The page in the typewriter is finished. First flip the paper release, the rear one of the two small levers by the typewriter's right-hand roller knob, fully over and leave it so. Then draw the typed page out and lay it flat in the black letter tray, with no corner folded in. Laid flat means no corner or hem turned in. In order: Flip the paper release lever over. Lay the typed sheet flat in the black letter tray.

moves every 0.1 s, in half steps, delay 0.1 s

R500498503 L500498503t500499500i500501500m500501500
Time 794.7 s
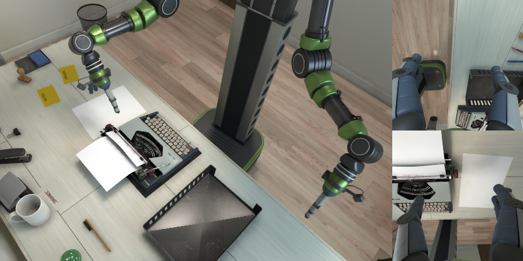C554 R426723445499600499426500568126t500425646i512574647m488574647e480654512 L619723345500600495428497431126t500575645i512426647m488426647e610662444

L496498504499504499500t500491500i500509500m500509500
R499496501499500501500 L492496506497510494500t500488500i500512500m500512500
R496494502497500503500 L479496510494522489500t500489500i500511500m500511500
R492490500496498504500 L462494517490536479500t500489500i500511500m500511500
R486484500493498507500 L441492524485554469500t500489500i500511500m500511500
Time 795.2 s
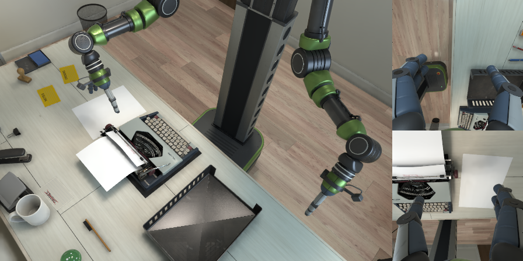C554 R425722445498600498426500568126t500425646i512574647m488574647e480654512 L616723346505600492422499438105t500562646i512439647m488439647e609663446

R482480499492496509500 L423488532481572459500t500489500i500511500m500511500
R477476498489496512500 L405486542476588452500t500489500i500511500m500511500
R476474496488496513500 L389484549473600447500t500489500i500511500m500511500
R476472496488496513500 L380482554470610444500t500489500i500511500m500511500
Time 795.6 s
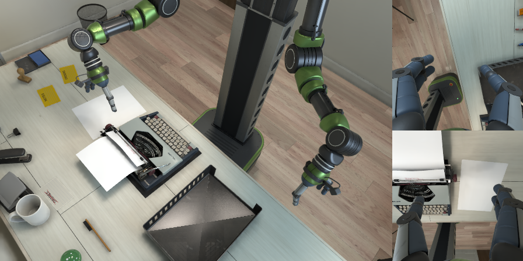C554 R422720444493600494425499566126t500425646i512574647m488574647e480655513 L605721350520596478406512469082t500550646i512451647m488451647e603665456

R476470496488496513500 L377482557470614441500t500489500i500512500m500512500
R474470495488496513500 L376480558469616443500t500489500i500512500m500512500
R474470495488496513500 L376480558469616443500t500488500i500512500m500512500
R473470496489496512500 L377480560469616443500t500497499i500502499m500502499
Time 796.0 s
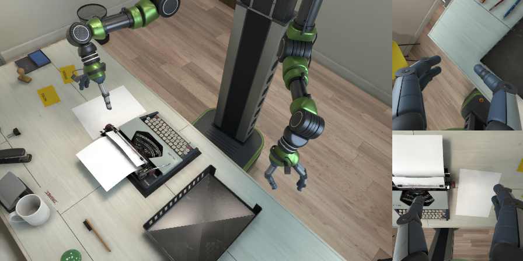C554 R418715443486598487424498565126t500425646i512574647m488574647e481656515 L586718358526582448412542523055t500537646i512464647m488465647e602667469

R473468496490496510500 L377480560469616443500t500489497i500509498m500509498
R474468495492496509500 L378478561469616443500t500498500i500502500m500502500
R474468495493496510500 L380478560469616443500t500489498i500509499m500509499
R474468495495496509500 L380476560467616441500t500500501i500501501m500501501
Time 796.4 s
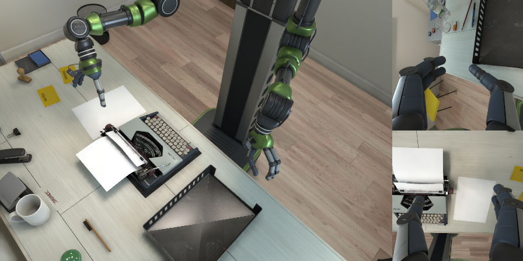C554 R414710442481596481422497563126t500425646i512574647m488574647e480655515 L566715366508564424458571556040t500529645i512471646m488471646e605667478

R474468495496498507500 L380478560467614441500t500493499i500505499m500505499
R474468495496498504500 L380476560466614440500t500503502i500498501m500498501
R476468496496498504500 L380476560466614440500t500503501
R476468496 L380474560463614440500
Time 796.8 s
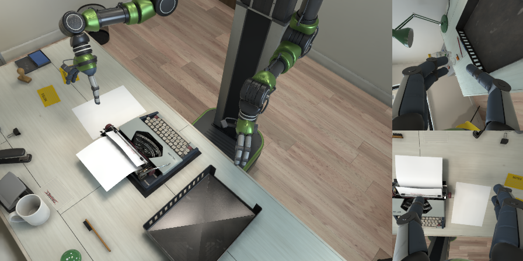C554 R409705440478595478422496562126t500425646i512574647m488574647e477654514 L543710376473551419526585545036t500527645i512473646m488473646e609666481

R476468496499496504500 L378474558462612439500i500499500m500499500
R476468496 L377472560460612437500
R476466496500496503500 L377472560457610437500
R474466495 L376472561456610436500
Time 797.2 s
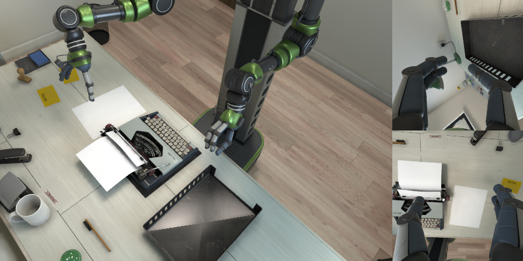C554 R405701440477595477421495561126t500425646i512574647m488574647e474652513 L525706384447550431565576505039t500529646i512472647m488472647e609667478

R477470495 L376472561455608435500
R482472496500498500500 L374470563452606435500
R484476496 L373468564452606435500
R489482500501498501500 L371468565449604435500
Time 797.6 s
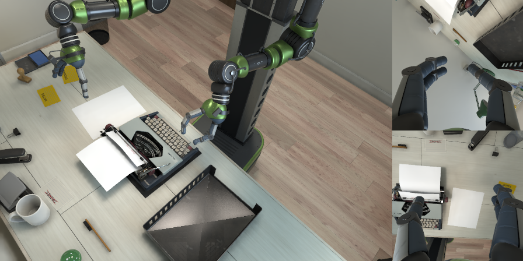C554 R401696439477594477420495560126t500425646i512574647m488574647e471649511 L505702394432558455572544447039t500529646i512472647m488472647e603667473

R492486500 L373468567447604433500
L372468568445602433500
L372468568443602435500
L370466570440600435500
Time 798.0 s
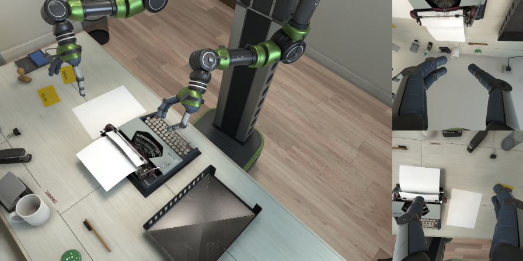C554 R399695439476594477420494559126t500425646i512574647m488574647e470648510 L481697406438575476532496405039t500529646i512472647m488472647e591666468

L372466571438598435500
L379468570436594437500
L387470566438588441500
L404474558445578448500
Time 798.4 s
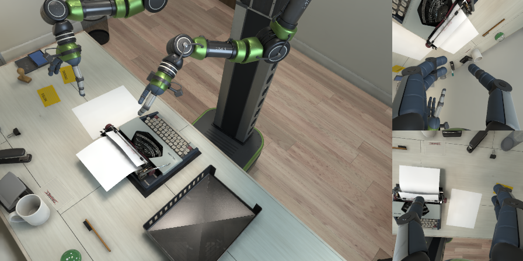C554 R399695439476594477420494559126t500425646i512574647m488574647e470648510 L464694416453585478481465408039t500529646i512472647m488472647e575663466

L421478549452564457500
L443484537462548467500
L462488525473534479500
L479492516484520488500
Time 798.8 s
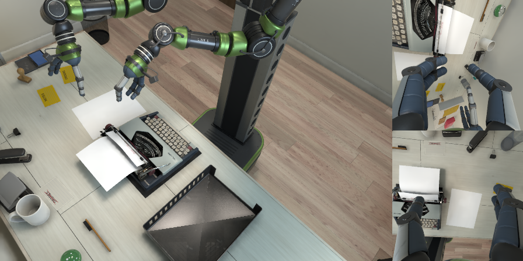C554 R399695439476594477420494559126t500425646i512574647m488574647e470648510 L451691423465589469443454432039t500529646i512472647m488472647e565659467

L492494506491512495500
hold
hold
L503498500500500500500
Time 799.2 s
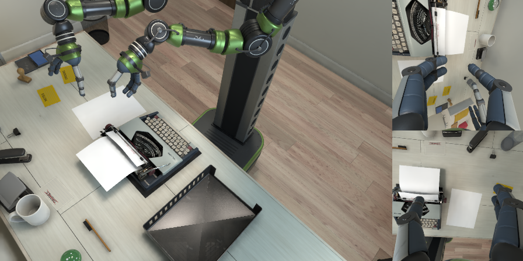C554 R399695439476594477420494559126t500425646i512574647m488574647e470649510 L449690424466588467436453439039t500529646i512472647m488472647e564659467

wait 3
L504498501
R506494500 L507498501
R507494501
hold
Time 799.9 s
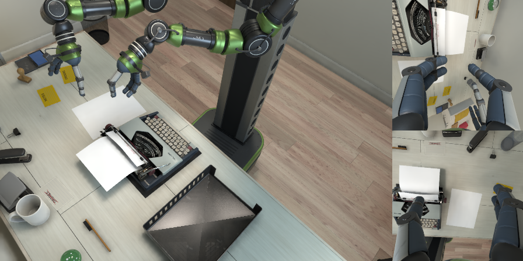C554 R400694439476594477420494559126t500425646i512574647m488574647e470649511 L449690424466588467437453439039t500529646i512472647m488472647e564659467

L504498501
hold
R503498500
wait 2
R503502500 L503504500
R503512500e497512497 L503512500e496514499
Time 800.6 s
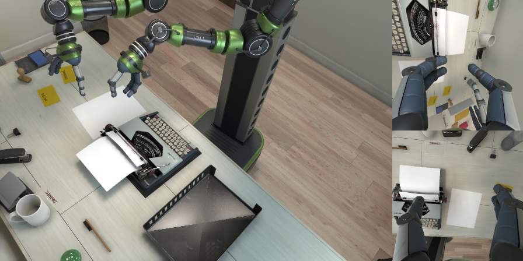C554 R400694439476594477420494559126t500425646i512574647m488574647e470649511 L449690424466588467437453439039t500529646i512472647m488472647e565659467

R503526500e497526497 L503526500e496528499
R504542501e497542497 L503540500e497544500
R503552500e497550497 L503554500e499552499
R503564500e497554497 L503566500e499556499
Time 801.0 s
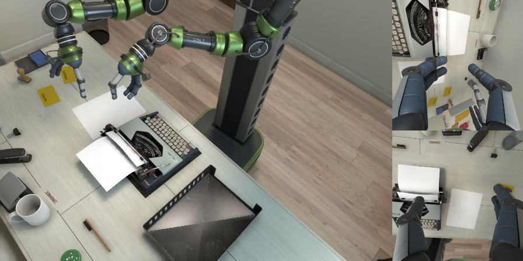C554 R400699439476594477420494559126t500425646i512574647m488574647e470654511 L449695424466588467437453439039t500529646i512472647m488472647e564664467

R503566500e497556497 L504568501e499558499
R504562501e497556497 L504562501e499558499
R504558501e497556497 L504558501e499556499
R504556501e497554497 L503556500e499556499
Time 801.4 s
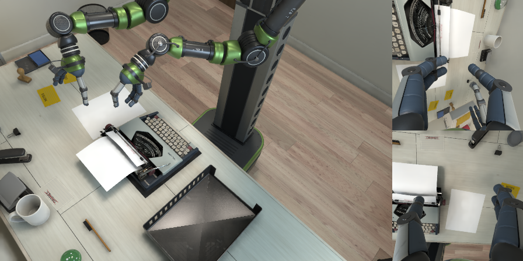C554 R400709439476595477420494559126t500425646i512574647m488574647e470663511 L449705424467588467437453439039t500529646i512472647m488472647e565673467

R504552501e496554499 L503554500e496556499
R503554500e496554499 L503554500e496556499
R503554500e496554499 L503554500e496556499
R503554500e496554499 L503554500e497556500
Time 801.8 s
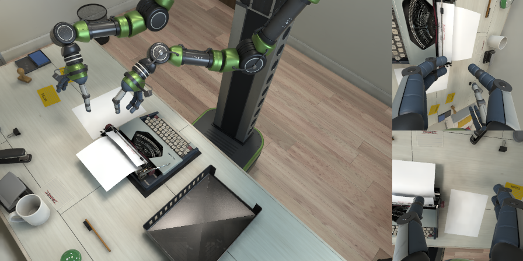C554 R400718439476595477420494559126t500425646i512574647m488574647e470672511 L449714424466588467437453439039t500529646i512472647m488472647e565682467

R503554500e496554499 L503554500e499556499
R504554501e496554499 L503556500e499556499
R504554501e496554499 L503556500e499556499
R504554501e496554499 L503554500e497556500
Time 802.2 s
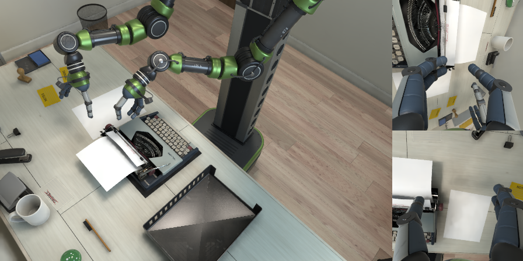C554 R400729439476595477420494559126t500425646i512574647m488574647e470681511 L449724424466588467437453439039t500529646i512472647m488472647e565691467

R503554500e496554499 L504554501e497556500
R501554501e496554499 L504554501e497556500
R501552501e496554499 L501552501e497556500
R501554501e496554499 L501554501e496556499
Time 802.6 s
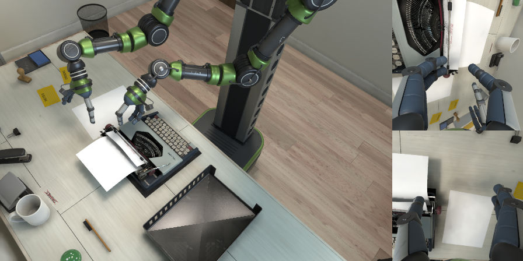C554 R400737439476595477420494559126t500425646i512574647m488574647e470690511 L450733424466588467437453439039t500529646i512472647m488472647e565700467

R503552500e497554497 L501552501e496556499
R503544500e496554496 L503546500e496556499
R503532500e496544496 L503534500e496546499
R503518500e497528497 Le496530499
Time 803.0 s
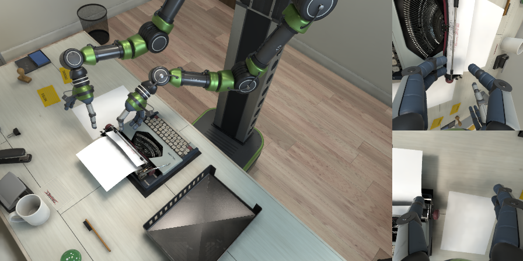C554 R400745439476595477420494559126t500425646i512574647m488574647e470699511 L449740425466588467437453439039t500529646i512472647m488472647e564709467

L503508500
hold
hold
R503508503 L500510514t500497500i500502500m500502500
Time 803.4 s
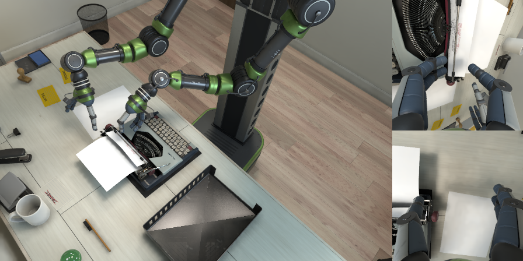C554 R400746439476594477420494559126t500425646i512574647m488574647e470701510 L449742424466588467437453439039t500529646i512472647m488472647e564711467

R503518503 L496522527t500495500i500505500m500505500
R502532504 L491540547t500495500
R500542506 L486554561t500495500i500505500m500505500
R502548507 L485560565t500495500i500505500m500505500
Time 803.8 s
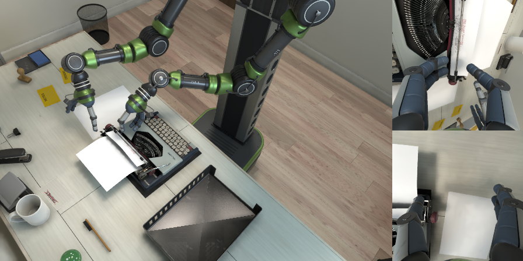C554 R400749439476595477420494559126t500425646i512574647m488574647e470701511 L448746429467588467437453439031t500525646i512476647m488476647e564711469

R502546507499502499500 L485560563t500496499i500502500m500502500
R503538508 L487552546t500490497i500508498m500508498
R503526506 L492542528t500497499i500502499m500502499
R506514506500500500500 L496534513t500493498i500506498m500506498
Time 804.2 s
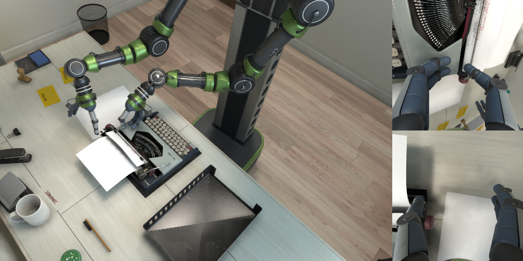C554 R400757440477595477420495560126t500425646i512574647m488574647e471702512 L446755438467588467437453439018t500517644i512482646m488482646e562710471

R507506504 L499528504t500504502i500498501m500498501
R510502507 L499522501
R512500508 L500518500m500496502
R514502511 Li500494503m500495503
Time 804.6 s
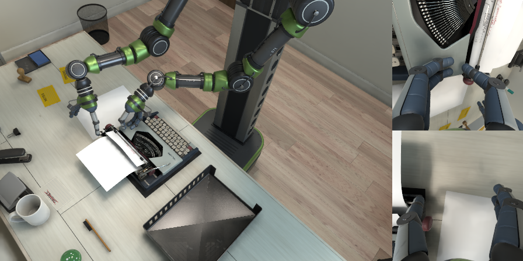C554 R401758441477595477420495560126t500425646i512574647m488574647e471702512 L445758439466588467437453439016t500519645i512486644m488485644e561709472

R519504512 Li500492503m500493503
R522504515 Li500491504m500491504
R524504518t500498499 Li500489505m500490504
R520502514 L501516499501500501500i500488505m500489505
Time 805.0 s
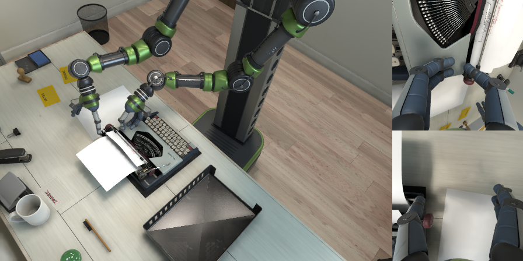C554 R403758443477594477421495561126t500426646i512574647m488574647e474704514 L445758439466588467436453439016t500520646i512486644m488486644e560709472

R516502510 Li500487505m500488505
Rt500498499 Li500486505m500487505
Li500485505m500486504
R509504505t500497499 Li500484505m500485504
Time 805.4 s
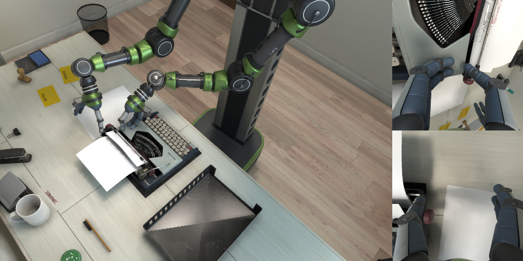C554 R404758444476594477421495561126t500427646i512574647m488574647e475705515 L445758439466588467437453439017t500520646i512486645m488485645e560709471

Rt500496499 Li500484505m500484504
Li500483505m500483504
Rt500496498 Li500482505
R507502504t500495498 L503518500i500481506m500482505
R503498503t500495497 L504512498501500499500m500482505
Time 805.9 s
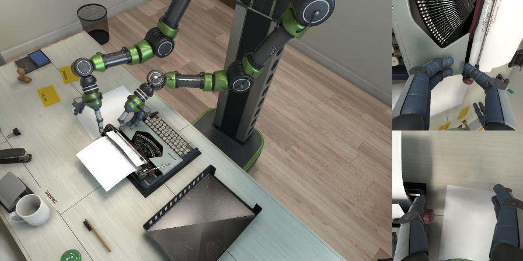C554 R404758444476594477421495562126t500426646i512574647m488574647e476706515 L444758439466588467437453439018t500520646i512484645m488484645e560709471

R497494500 L506502497503500497500i500480506m500481505
R490486496t500495497 L506488494506500494500i500480505m500481504
R486476495 L507476490508500491500
R482466499 L511464480511500488500
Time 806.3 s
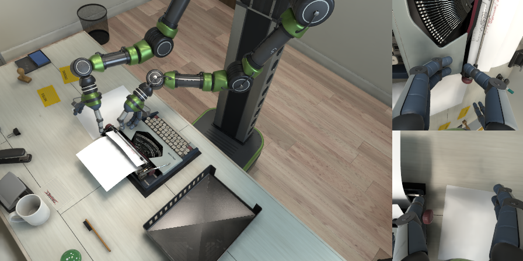C554 R403757444477595477421495561126t500423644i512574647m488574647e474705514 L444756439467589469436455438025t500520646i512478649m488477648e560709471

R482460505t500501501 L512458467515500484500i500488501m500491501
R480462512t500503502 L510452440525500477500i500501499m500506499
R476466516 L508452414533500468500i500512497m500513497
R470472526 L502462397537500461500i500515497m500514497
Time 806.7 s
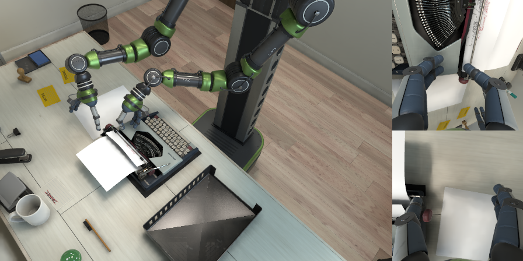C554 R400752444477595477420495560126t500423645i512574647m488574647e471703514 L446751433477595477432467434035t500520646i512467650m488469650e555706466

R463478533 L496472394540502458500i500512497
R459482541t500501500 L489488401540502458500
R457484542 L485500414539500462500
R463486536 L487510435530500471500
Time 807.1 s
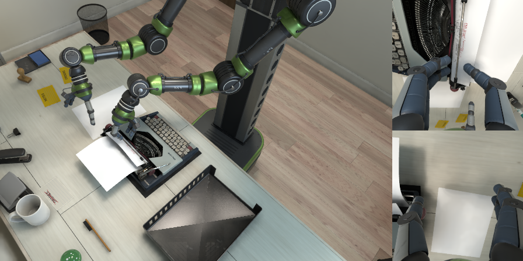C554 R392748450477595477420495560126t500425645i512574647m488574647e467701515 L445748415501600501428502431022t500520646i512480647m488480647e539692453

R472490529 L490518458521500481500
R485492519 L498528479510500490500
L501532490t500495500i500505500m500505500
L504530498m500506500
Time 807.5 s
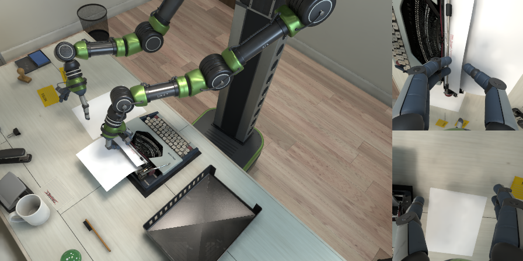C554 R389747454477595477420495560126t500425645i512574647m488574647e465700516 L443751410510599510429514431022t500520646i512481647m488480647e531680447

L504520498t500494500i500505500m500506500
L507512504t500494500i500506500m500506500
L510504507t500494500i500505500m500506500
L514502511t500494500i500506500m500506500
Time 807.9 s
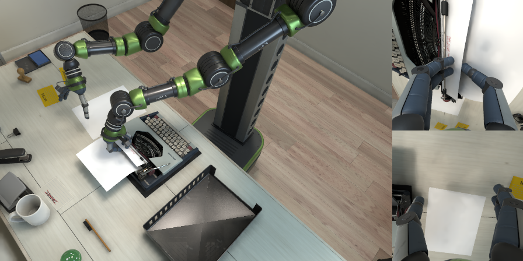C554 R389747454477595477420495560126t500425645i512574647m488574647e465699516 L443754410510599510429514431009t500513646i512487647m488487647e530680446

L516500512t500494500i500506500m500506500
L514500511t500494500i500506500m500506500
L512498508t500494500i500506500m500506500
Lt500494499i500506499m500507499
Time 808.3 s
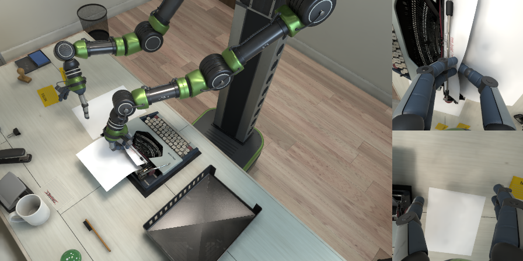C554 R389747454477595477420495560126t500425645i512574647m488574647e465699516 L445755412510599510429514431000t500507646i512493647m488493647e533683448

Li500507499
Li500504498m500505498
Lt500494498i500504498
L501492499497500503500i500504498m500505498
L498486496494500506500
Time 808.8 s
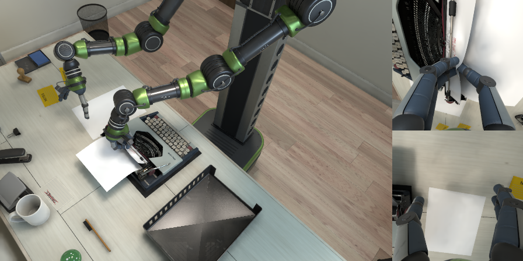C554 R389747454477595477420495560126t500425645i512574647m488574647e465699516 L445755412510599510429514431000t500506647i512494648m488494648e533684448

L496476493492500509500
L491470489490500510500t500494497
L491470489490500510500
L491472492492500509500
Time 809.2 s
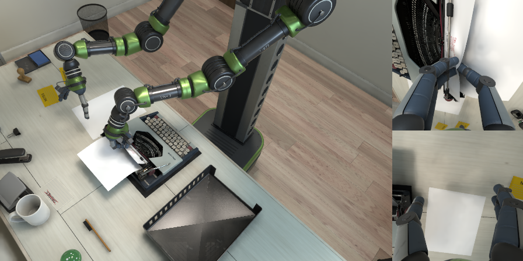C554 R389747454477595477420495560126t500425645i512574647m488574647e465699516 L444752411506600505428508431000t500506647i512494648m488494648e535686449

L497482494
hold
L501494499
L503496500499500501500
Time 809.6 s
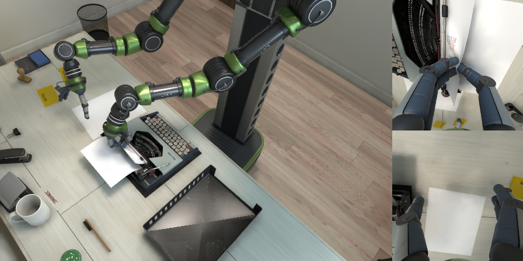C554 R389747454477595477420495560126t500425645i512574647m488574647e465699516 L443749409503600503428504431000t500506647i512494648m488494648e536687449

hold
hold
hold
hold
R503492500e497490497 L503492500e496486496
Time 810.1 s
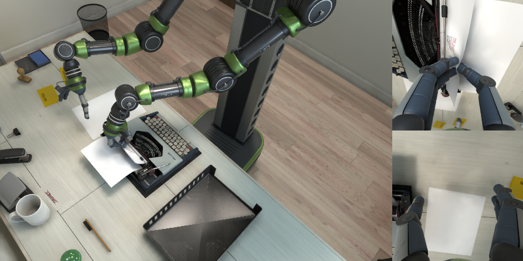C554 R389747454477595477420495560126t500425645i512574647m488574647e465699516 L443749409503600502428503431000t500506647i512494648m488494648e536687450

R503478500e497478497 L503478500e496474496
R503462500e497460497 L503462500e496458496
R503446500e497448497 L503446500e496446496
R504432501e497442497 L503432500e497440497
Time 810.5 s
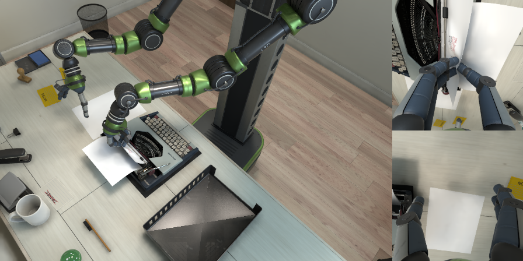C554 R388741454477595477420495560126t500425645i512574647m488574647e465695516 L443743409503600502428503431000t500506647i512494648m488494648e536683450

R504430501e497440497 L503428500e497438497
R504432501e497440497 L503432500e497438497
R503438500e496440496 L504438501e497438497
R503440500e496440496 L504440501e497438497
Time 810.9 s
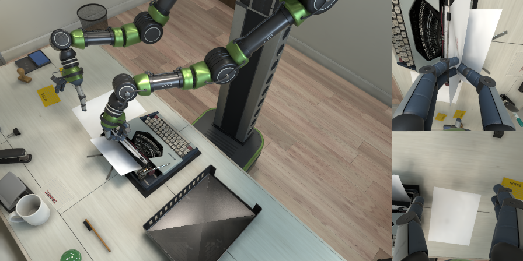C554 R389731454477595477420495560126t500425645i512574647m488574647e465686516 L443733409503600502428503431000t500506647i512494648m488494648e536674450

R503442500e496440496 L503440503e497438497
R503442500e497440497 L503442503e494438497
R504444501e497440497 L503444500e494438497
R504442501e497440497 L503442500e496438496
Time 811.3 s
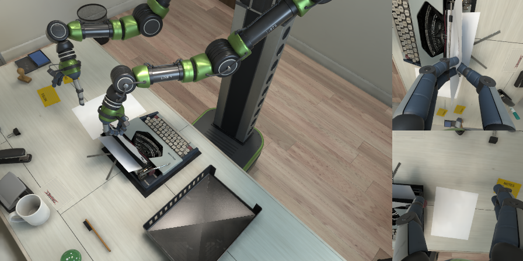C554 R389722454477595477420495560126t500425645i512574647m488574647e465677516 L443724409503600502428503431000t500506647i512494648m488494648e536665450

R504442501e497440497 L503440500e496438496
R503440500e496440499 L503440500e496438496
R503444500e496440499 L504444501e496438496
R501454501e497440497 L504454501e496438496
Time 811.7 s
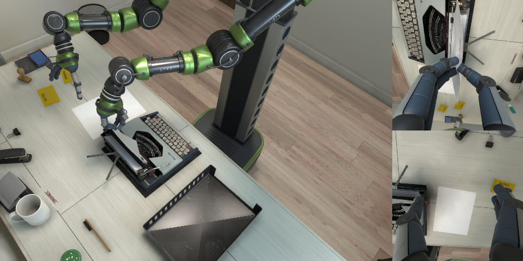C554 R389714454477595477420495560126t500425645i512574647m488574647e465669516 L443716409503600502428503431000t500506647i512494648m488494648e536657450

R501468501e497454497 L504468501e496452496
hold
hold
R503496500
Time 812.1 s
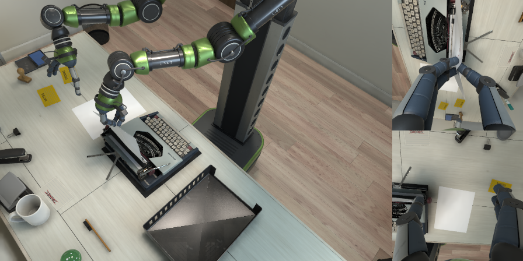C554 R388711454477595477420495560126t500425645i512574647m488574647e465663516 L443713410503600502428503431000t500506647i512494648m488494648e536651450

hold
hold
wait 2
L498494496500500503500
L491492489499500504500
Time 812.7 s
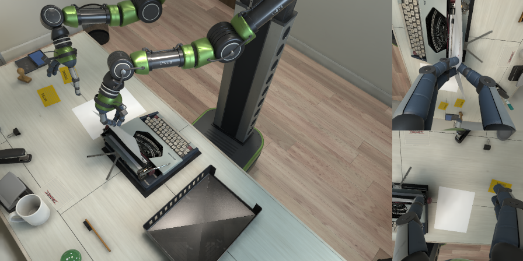C554 R388711454477595477420495560126t500425645i512574647m488574647e465663516 L443713409503600502428503431000t500506647i512494648m488494648e536651450

L481486479497500506500
L474482470494500506500
L468476464493500507500
L464470460493500507500
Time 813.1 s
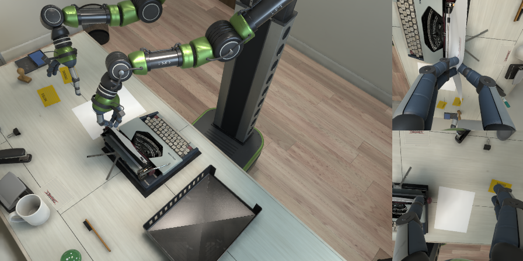C554 R388711454477595477420495560126t500425645i512574647m488574647e465663516 L439711406500600501428501431000t500506647i512494648m488494648e533647448

L459456456493500507500
L455440454494500506500
L458426457494500506500
L465420464494500506500
